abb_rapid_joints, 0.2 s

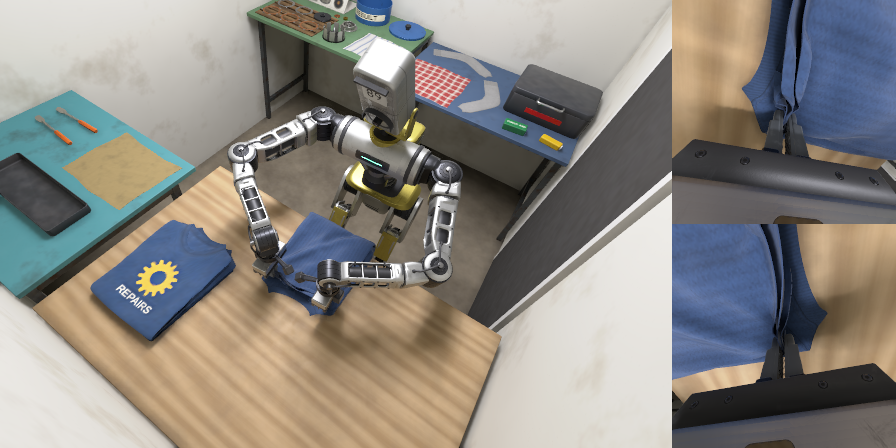R joints 86 27 -94 82 90 -86 -38, 490 -120 804, -6 0 -100, 100 4 -6, 5. L joints 75 22 -79 80 79 -95 -31, 483 83 802, -7 0 -100, -100 -4 7, 5. Torso joints 314. Base. Camera 915 274 1841, -55 -25 -80, -51 86 8
T_ROB_R: MoveAbsJ [85.8,27.4,-94.3,82.0,90.1,-85.6,-37.6], vmax, fine, tool0;
T_ROB_R: g_MoveTo 4.5;
T_ROB_L: MoveAbsJ [75.2,21.7,-78.7,80.5,79.0,-95.5,-30.6], vmax, fine, tool0;
T_ROB_L: g_MoveTo 5.4;
Set_torso [314.0];
Set_base [0.0,0.0,0.0];

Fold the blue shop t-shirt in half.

T_ROB_R: MoveAbsJ [85.6,27.0,-94.3,81.0,90.0,-85.5,-38.2], vmax, fine, tool0;
T_ROB_R: g_MoveTo 14.5;
T_ROB_L: MoveAbsJ [75.1,21.4,-78.9,80.0,78.4,-95.1,-30.9], vmax, fine, tool0;
T_ROB_L: g_MoveTo 15.4;
Set_base [0.2,0.0,0.0];
